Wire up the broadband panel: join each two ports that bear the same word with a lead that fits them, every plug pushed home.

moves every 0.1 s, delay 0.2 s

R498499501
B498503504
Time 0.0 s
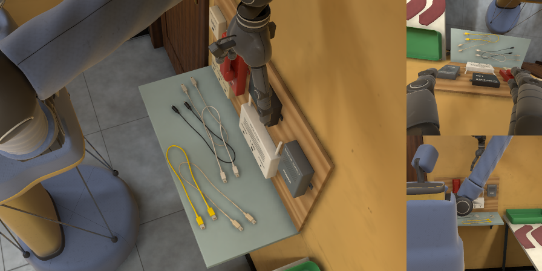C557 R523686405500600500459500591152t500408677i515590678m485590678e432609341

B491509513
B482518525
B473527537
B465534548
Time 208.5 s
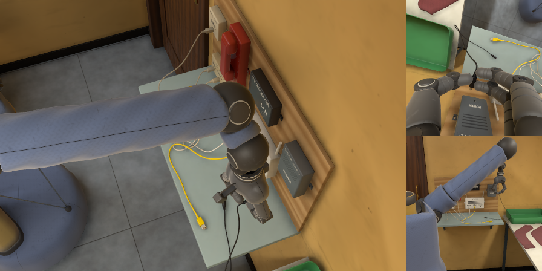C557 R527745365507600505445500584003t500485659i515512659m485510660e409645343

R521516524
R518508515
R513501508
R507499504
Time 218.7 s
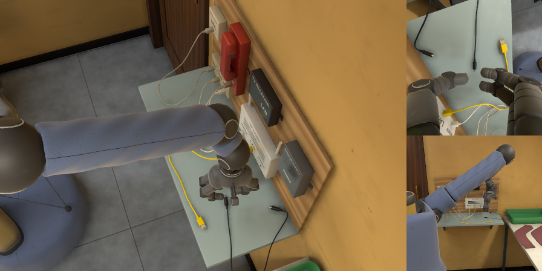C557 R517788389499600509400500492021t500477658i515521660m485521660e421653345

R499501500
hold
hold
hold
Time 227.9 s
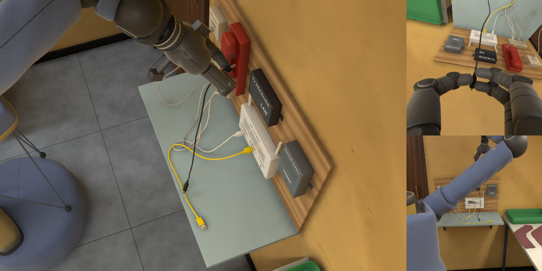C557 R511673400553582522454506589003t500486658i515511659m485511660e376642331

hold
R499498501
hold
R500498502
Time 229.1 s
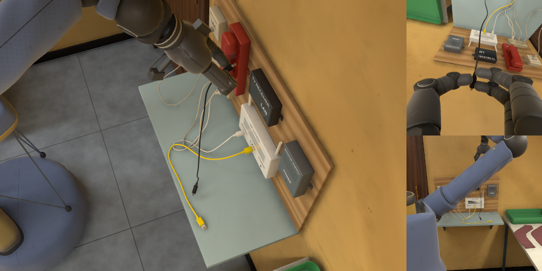C557 R511672401553582522454506589003t500486658i515511659m485511660e377642331

hold
hold
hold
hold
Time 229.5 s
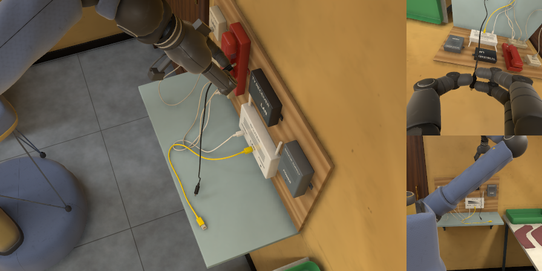C557 R511672401553582522454506589003t500486658i515511659m485511660e377642331

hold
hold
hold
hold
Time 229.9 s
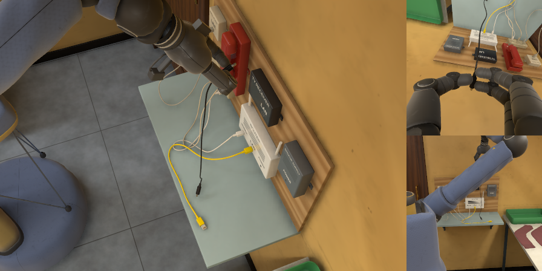C557 R511672401553582522454506589003t500486658i515511659m485511660e377642331

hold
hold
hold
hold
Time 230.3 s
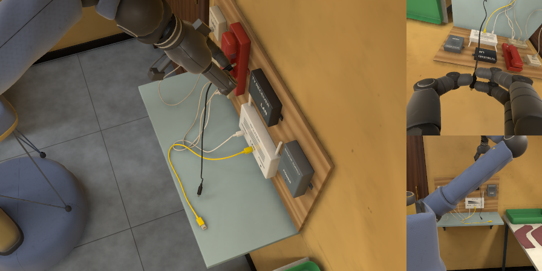C557 R511672401553582522454506589003t500486658i515511659m485511660e377642331

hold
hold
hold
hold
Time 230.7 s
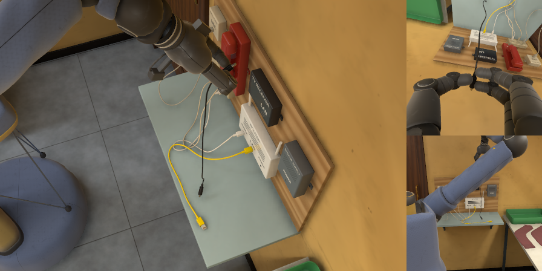C557 R511672401553582522454506589003t500486658i515511659m485511660e377642331

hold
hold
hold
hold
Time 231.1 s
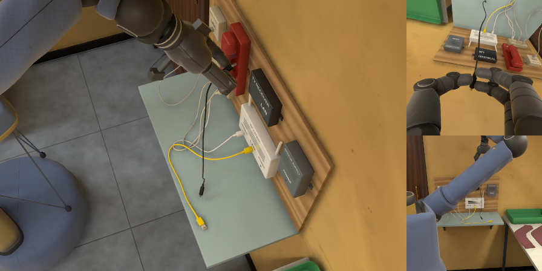C557 R511672401553582522454506589003t500486658i515511659m485511660e377642331

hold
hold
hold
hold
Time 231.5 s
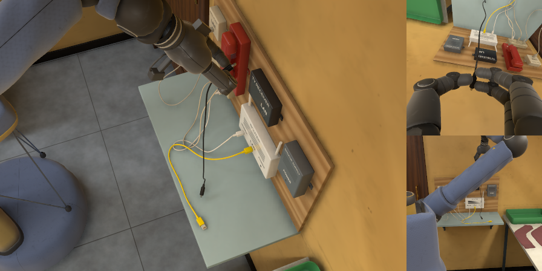C557 R511672401553582522454506589003t500486658i515511659m485511660e377642331

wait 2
R502501506
R506504512
R512508516499499501500
R517509517
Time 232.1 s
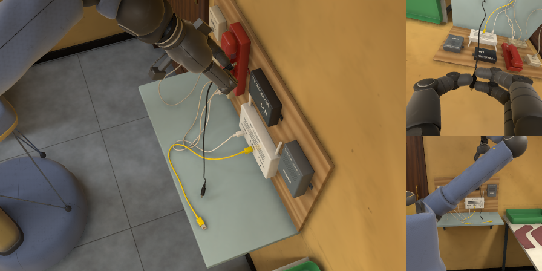C557 R512673402553582522454506589003t500486658i515511659m485511660e377642331

R522509513499500501500
R524508505499500501500
R522505495499500501500
R519503486499500501500
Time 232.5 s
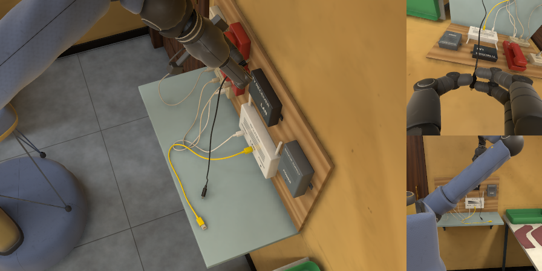C557 R520677407551583521454506588003t500486658i515511659m485511660e385640335

R513500478500500501500
R508499474500500501500
R503499471499500501500
R501499471499500501500
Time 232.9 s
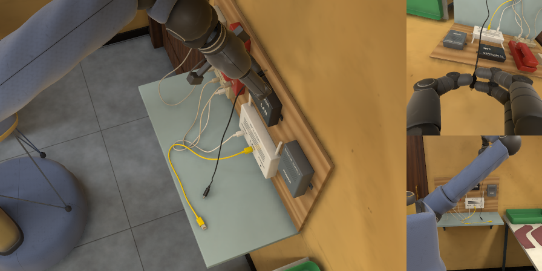C557 R528679401549585521453506588003t500486658i515511659m485511660e390640338

R499500472499500502500
R499501472499501502500
R499502472498501502500
R498502473498500502500e499496503
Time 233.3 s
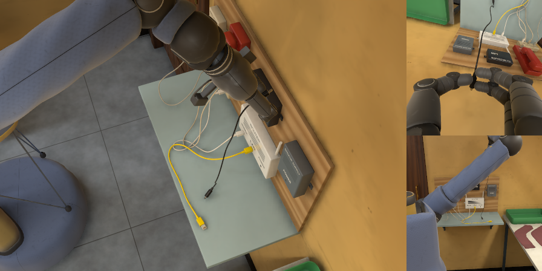C557 R529679389547586520453505588003t500486658i515511659m485511660e389640337

R498502479499500502500
R498501486499500502500
R498500492
R499499496
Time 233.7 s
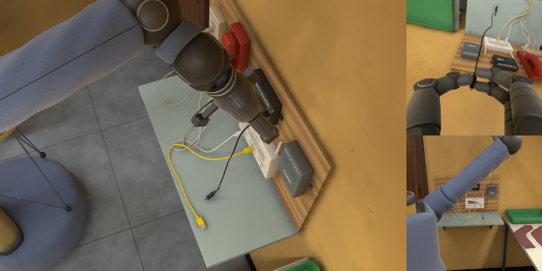C557 R529681379545588519453505588003t500486658i515511659m485511660e387639337

hold
hold
hold
hold
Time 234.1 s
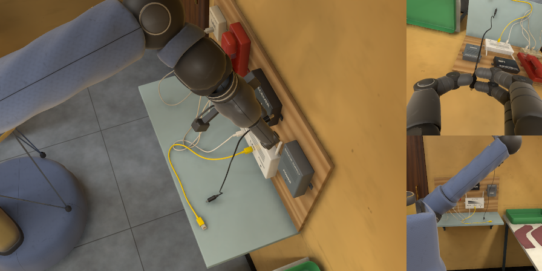C557 R529681376544588518453505588003t500486658i515511659m485511660e387638338

hold
hold
hold
hold
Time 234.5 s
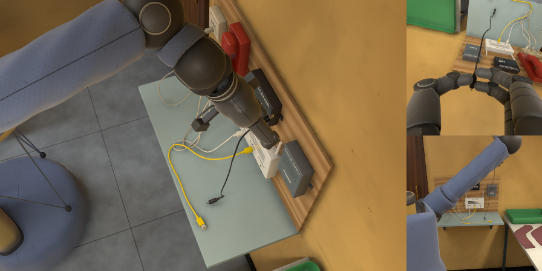C557 R529681376544588518453505588003t500486658i515511659m485511660e387638338

hold
hold
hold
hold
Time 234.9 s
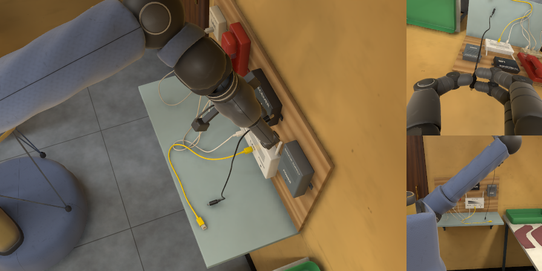C557 R529681376544588518453505588003t500486658i515511659m485511660e387638338

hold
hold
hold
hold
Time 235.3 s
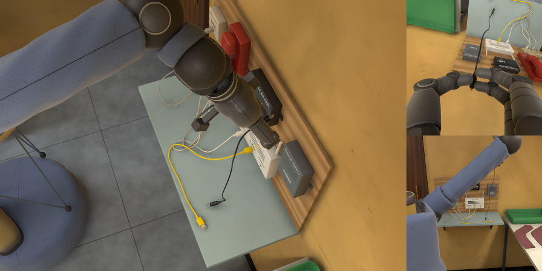C557 R529681376544588518453505588003t500486658i515511659m485511660e387638338

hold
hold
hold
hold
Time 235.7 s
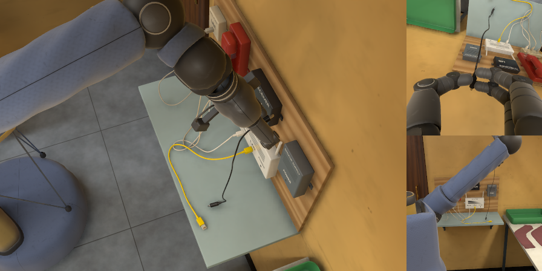C557 R529681376544588518453505588003t500486658i515511659m485511660e387638338

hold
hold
R503505495500500501500
R508513489499500503500
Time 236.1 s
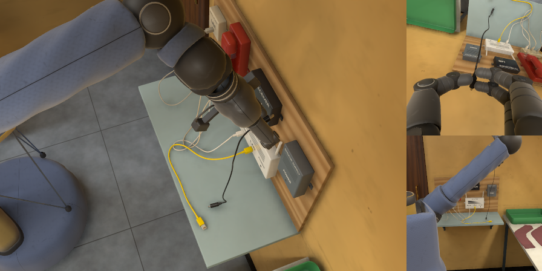C557 R529681376544588518453505588003t500486658i515511659m485511660e387638338

R513523483498501505500
R515529479498501505500
R513534479498500506500
R508535480497500506500
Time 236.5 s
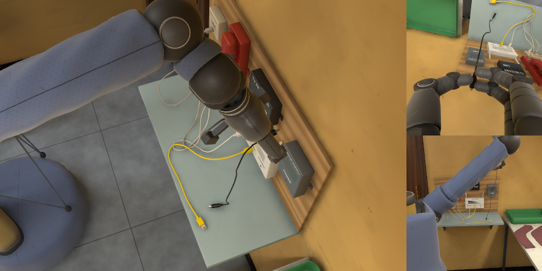C557 R533688371539591516453504588003t500486658i515511659m485511660e391638339

R502537483497500506500
R497538486497500506500
R492539488497500506500
R488539490497501506500
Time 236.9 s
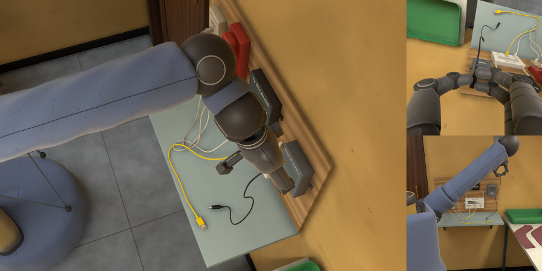C557 R536702363532594514453503588003t500486658i515511659m485511660e398641340

R485539494498501505500
R484539497498500505500e504511493
R484539501498500505500e503500501
R485539506497500505500e506497505
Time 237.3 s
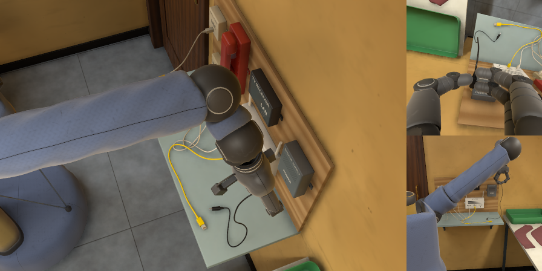C557 R531722359523597511453502588003t500486658i515511659m485511660e400646337

R488538512497500505500
R493538517498500505500
R501537521499500505500
R507533526499500504500
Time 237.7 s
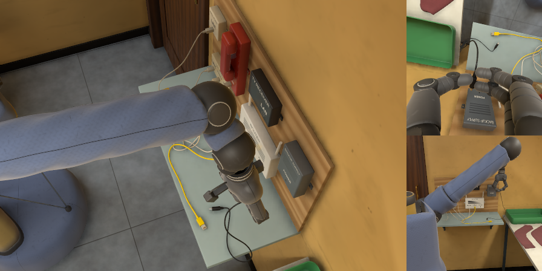C557 R526739362516598507452502588003t500486658i515511659m485511660e400646337

R516527528
R521520527499500501500
R522512521
R519506514
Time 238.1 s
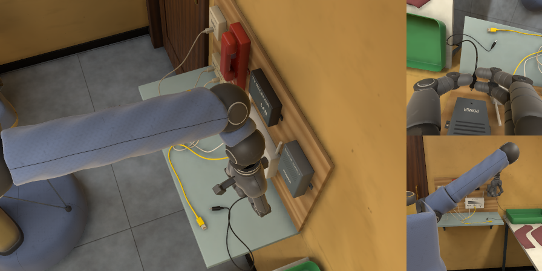C557 R530753372511599505453501588003t500486658i515511659m485511660e411651339

R513501507
R508498504
R504497502
R502498502
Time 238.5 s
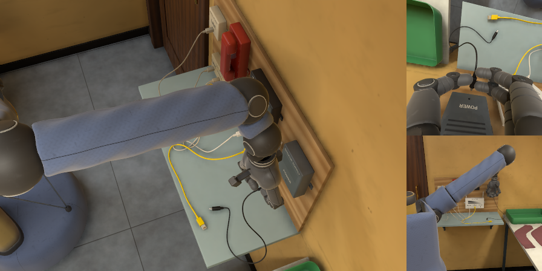C557 R538756377511599505453501588003t500486658i515511659m485511660e421654344

R501498502
hold
R499498500
hold
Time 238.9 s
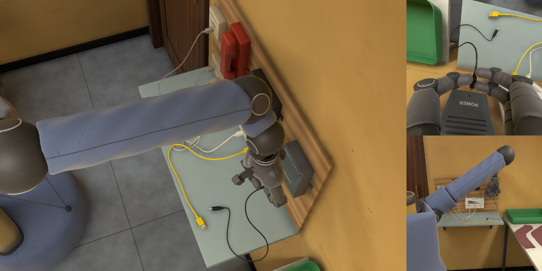C557 R539756378511599505453501588003t500486658i515511659m485511660e423654345

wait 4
R498498499
hold
hold
hold
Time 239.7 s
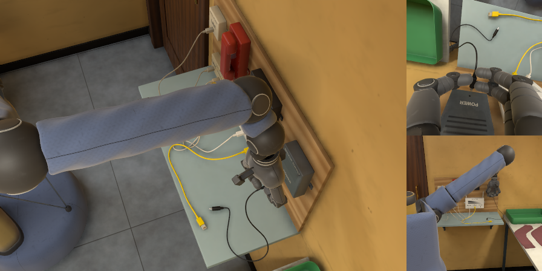C557 R540756378511599505453501588003t500486658i515511659m485511660e422654345

R500498501501500500500
R502497501
R505497502
R507498503
R508501504
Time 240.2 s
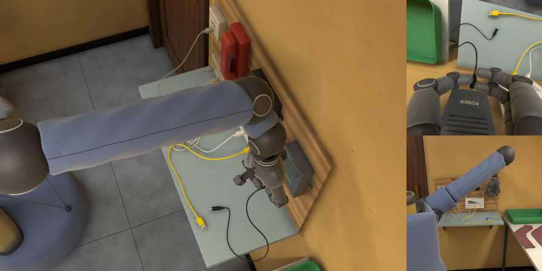C557 R541755378511599506452500588003t500486658i515511659m485511660e423655345

R506503504
R504502503500500500500
R503501502
R502500501
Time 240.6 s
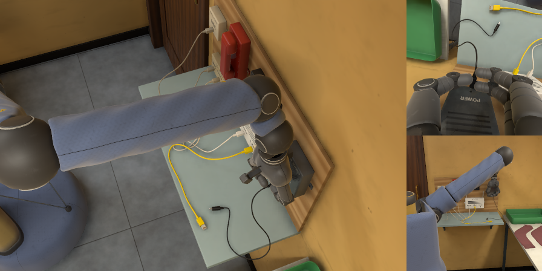C557 R544756380511599506453500588003t500486658i515511659m485511660e426656347

R501500501
R501500501
R501499501
R502497501
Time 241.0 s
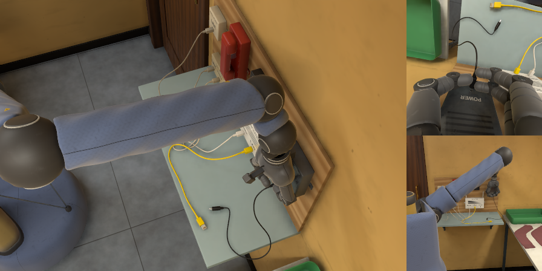C557 R545757380511599506453500588003t500486658i515511659m485511660e428656348

R502496501
R502495502
R502495502
hold
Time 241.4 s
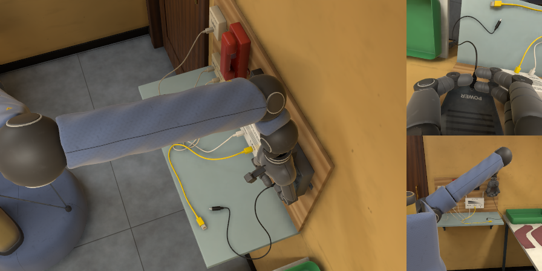C557 R546757380511599506453500588002t500486658i515511659m485511660e429656349

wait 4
Rt500511494i500492496m500490495
Ri500491496
R502497502t500512493m500489495
R503497502t500513492i500491495m500489494
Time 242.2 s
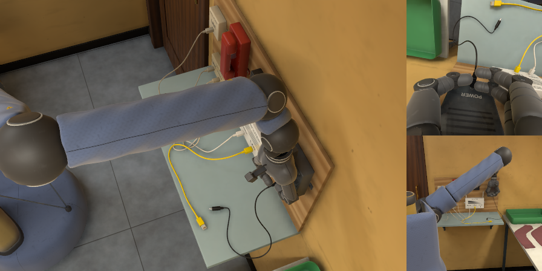C557 R547757381510599506453500588003t500485658i515511659m485511660e429656350

R504497503i500490495m500488494
R505497504t500514491
R506497504
R506497504t500515491i500489495m500487493
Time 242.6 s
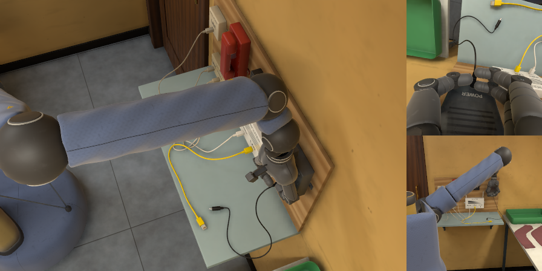C557 R547756381510599506453500588002t500486659i515509659m485511660e430656350

R504498503
Rt500516490i500488494m500486492
hold
Rt500517489m500485491
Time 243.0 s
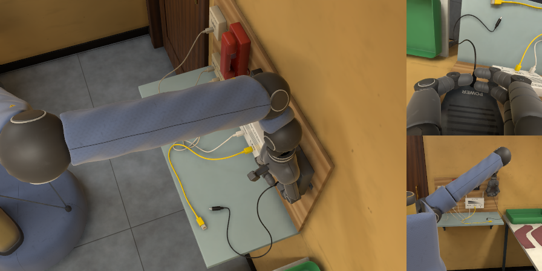C557 R548756381510599506453500588001t500486659i515509659m485511661e431656351

hold
R500498501t500511492i500493496m500491494
R497499500t500500498i500503499m500502497
R496499500t500492501i500511501m500509499
R497498501t500491501i500512501m500511500
Rt500491501i500510501m500511501
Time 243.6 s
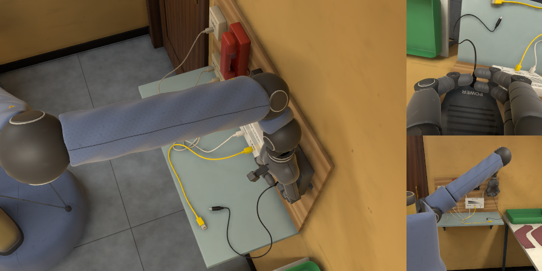C557 R548756381511599506453500588002t500486659i515510659m485511660e430656350

Rt500497500i500504501m500508501
Rt500500499m500503500
R499498499m500499500
Ri500499500m500497500
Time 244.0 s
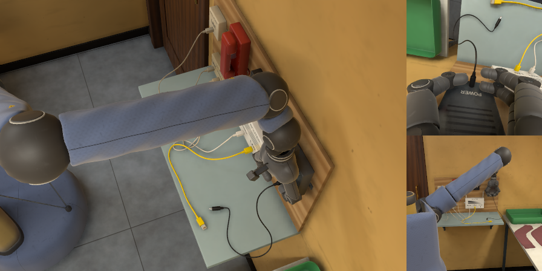C557 R548756381511599506452500588023t500476659i515522660m485523660e430656350

hold
hold
R496495499i500501500
R492491498i500501500
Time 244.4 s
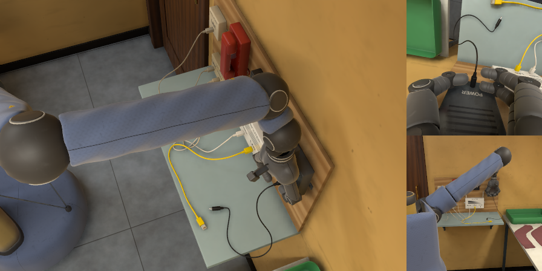C557 R548756381511599506453500588021t500477658i515521660m485522660e430656350

R486486496
R479484494
R470486493500498500500
R463491494500494500500
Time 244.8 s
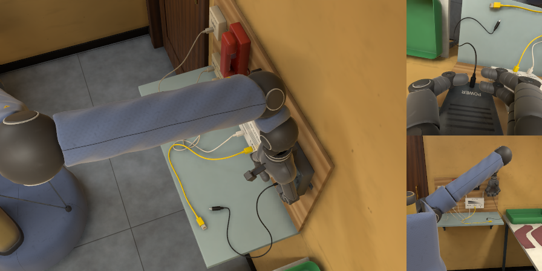C557 R545754380511599506453500588021t500477658i515522660m485521660e427654349

R464496497500485500500
R468499500500477501500
R472502503499473501500
R476503505500472501500
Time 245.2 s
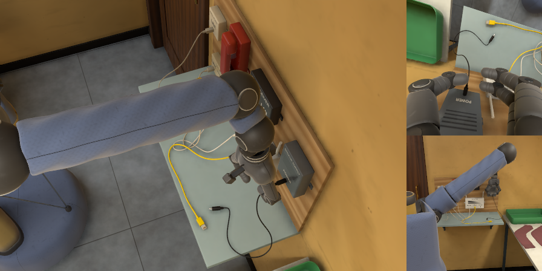C557 R532750378511599507444501583021t500477658i515522660m485521660e415651342

R478503504500472501500
R480504504500472501500
R481505505499472500500
R482505506500472500500
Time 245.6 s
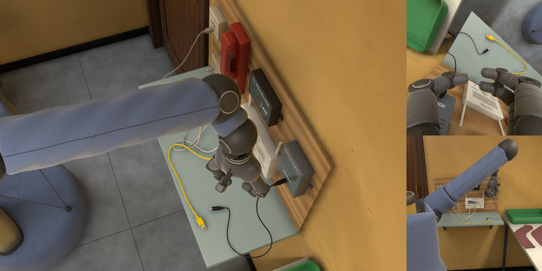C557 R523752379507599509419500558021t500477658i515522660m485521660e409647341

R483507506500472500500
R485508505500472500500
R487509505499472500500
R488510506499473500500
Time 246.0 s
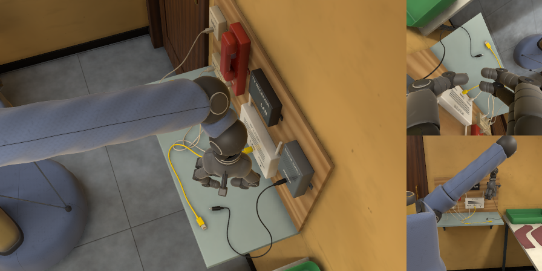C557 R515754381502599511402500521021t500477658i515522660m485521660e406642343

R490512505500473500500
R492513505500472500500
R494514504500472500500
R495515504500472500500
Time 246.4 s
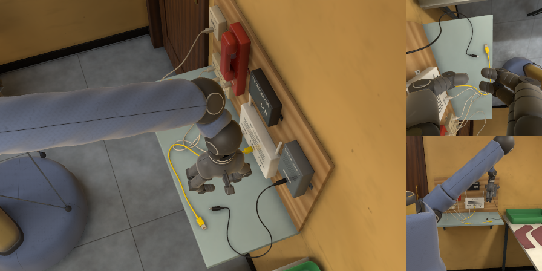C557 R510760383498599510403500476021t500477658i515522660m485521660e406639347

R497515503500472499500
R498516502499472499500
R499516502499473499500
R500517502500473500500
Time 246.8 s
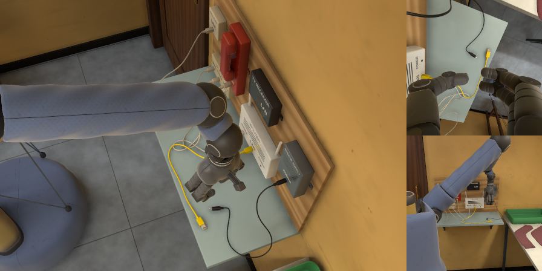C557 R508767385494599508421500438021t500477658i515522660m485521660e410636353

R501517502500472500500
R502518501500472499500
R502519501500472499500
R502520501500472499500
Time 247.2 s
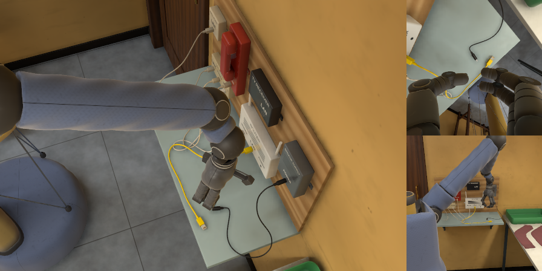C557 R508775386491599505452500412021t500477658i515522660m485521660e416634360

R502522501500473499500
R502523501500474499500
R502520501500479499500
R500515500500485499500
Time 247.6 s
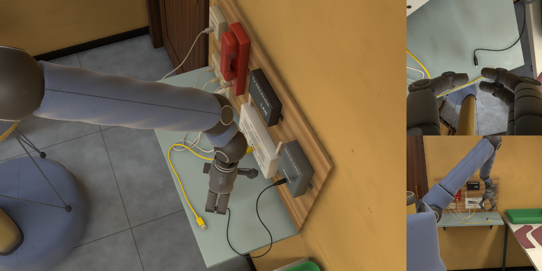C557 R510784386490600501491500400021t500477658i515522660m485521660e423634366

R499508500500491499500
R498503500500496499500
R499500500
hold
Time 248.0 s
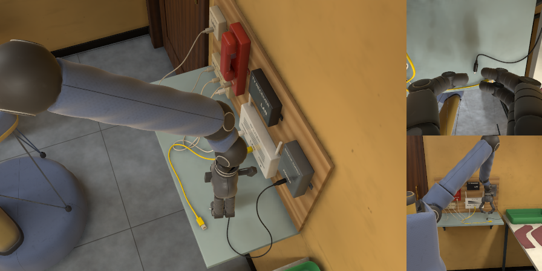C557 R511791386491600499515500401021t500477658i515522660m485521660e428635370

R499499500500500500500
hold
hold
hold
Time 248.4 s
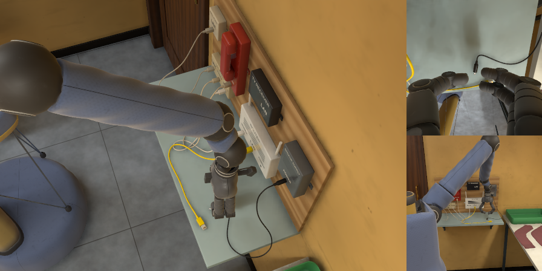C557 R511792386491600498516500401021t500477658i515522660m485521660e428636370

R500506499500501500500
R501515497
R501523497500502499500
R501526497
R499522499
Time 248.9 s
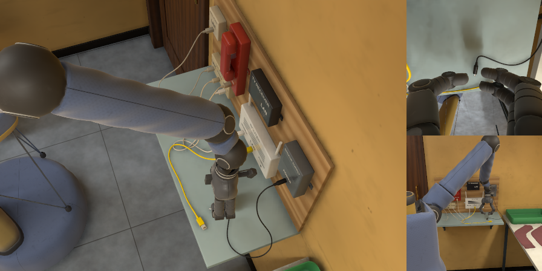C557 R511795386491600498515500401021t500477658i515522660m485521660e430638369

R498516500
R498510500
R499506500
R499503500501500500500
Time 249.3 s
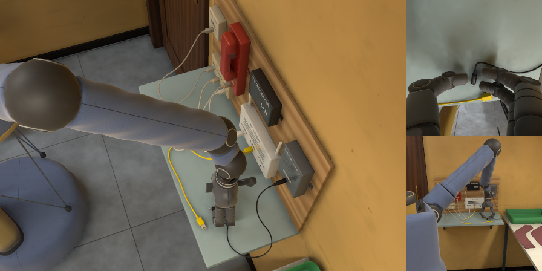C557 R512805385492600499514500401021t500477658i515522660m485521660e434643367

R499502501
Ri500500501
Rt500499500
Ri500501502
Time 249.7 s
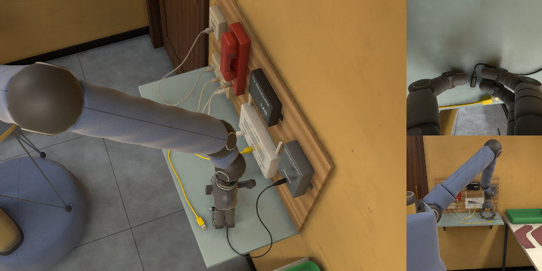C557 R512807385492600499513500401021t500478658i515521659m485521660e435645366

hold
Rt500504501i500498502m500496500
R498500501i500497501m500495500
R497500501t500505500m500495500
Rt500504500i500496501m500495500
Rm500495500
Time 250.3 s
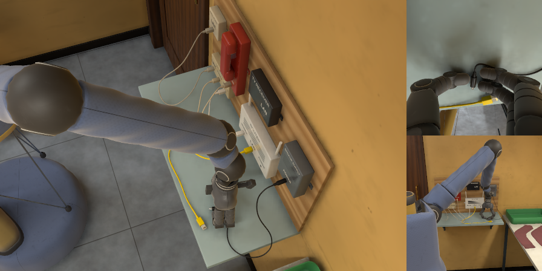C557 R512807385492600499513500401016t500480659i515520659m485518660e435645366

Rt500503500i500497501m500495500
Rt500503500i500497501m500495500
Rt500499500i500496501m500498500
Rm500501500
